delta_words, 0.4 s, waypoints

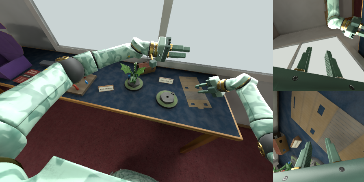R 405 493 432, -42 76 50, 49 65 -58, 32. L 210 228 410, 99 1 -16, 6 91 42, 32. Base. Camera 548, 0 77 64, 100 0 0

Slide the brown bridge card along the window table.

R left 10 down 29 away 1 ccw 1 L right 0 B500500500
